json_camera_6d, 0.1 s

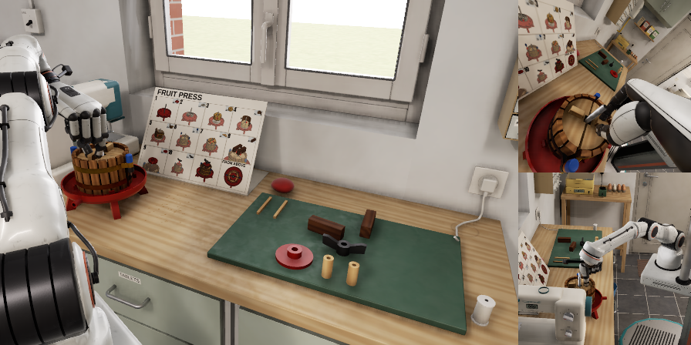R -452 -59 1062, 5 93 37, 94 8 -33, 0, tips 21 51 176, 24 80 178, 9 64 89, -15 61 79, -31 59 72. Base. Camera 582, 3 -91 -42
{"arm": {"position": [-0.452, -0.059, 1.062], "rotation": [0.332, -0.369, 0.868, 0.942, 0.080, -0.326], "gripper": 0.000, "thumb": [0.021, 0.051, 0.176], "index": [0.024, 0.080, 0.178], "middle": [0.009, 0.064, 0.089], "ring": [-0.015, 0.061, 0.079], "little": [-0.031, 0.059, 0.072]}, "base": [0.000, 0.000, 0.000]}

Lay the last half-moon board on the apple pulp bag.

{"arm": {"position": [-0.452, -0.059, 1.062], "rotation": [0.332, -0.369, 0.868, 0.942, 0.080, -0.326], "gripper": 0.000, "thumb": [0.021, 0.051, 0.176], "index": [0.024, 0.080, 0.178], "middle": [0.009, 0.063, 0.089], "ring": [-0.014, 0.061, 0.079], "little": [-0.030, 0.059, 0.073]}, "base": [0.000, 0.000, 0.000]}
